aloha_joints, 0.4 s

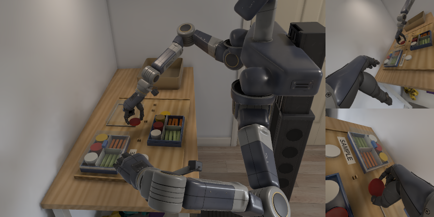R joints 33 98 -113 89 79 -33 31, 559 -79 86, 0 0 -100, 82 57 0, 34, tips 15 12 124, 15 78 125, 6 44 67, -10 41 59, -21 39 54. L joints -91 -66 132 79 113 -97 -58, 403 438 249, 26 -31 -91, -59 70 -41, 96, tips 15 12 123, 21 -106 124, 4 -106 125, -13 -107 122, -28 -104 102. Torso joints 541. Base. Camera 230 926 788, 15 -84 -52, -99 -14 -6
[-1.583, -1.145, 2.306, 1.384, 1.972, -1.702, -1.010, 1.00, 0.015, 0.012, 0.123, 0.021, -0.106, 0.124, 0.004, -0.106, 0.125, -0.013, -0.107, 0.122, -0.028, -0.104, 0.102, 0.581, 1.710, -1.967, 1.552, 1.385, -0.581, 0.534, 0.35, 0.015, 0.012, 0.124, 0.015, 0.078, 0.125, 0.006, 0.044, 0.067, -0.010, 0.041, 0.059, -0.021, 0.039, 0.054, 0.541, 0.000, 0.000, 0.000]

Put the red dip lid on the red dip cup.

[-1.583, -1.144, 2.306, 1.384, 1.971, -1.701, -1.011, 1.00, 0.015, 0.012, 0.123, 0.021, -0.106, 0.124, 0.004, -0.106, 0.125, -0.013, -0.107, 0.122, -0.028, -0.104, 0.102, 0.748, 1.705, -1.946, 1.745, 1.563, -0.535, 0.124, 0.20, 0.015, 0.021, 0.124, 0.015, 0.069, 0.124, 0.006, 0.045, 0.063, -0.010, 0.042, 0.056, -0.021, 0.040, 0.052, 0.541, 0.000, 0.000, 0.000]
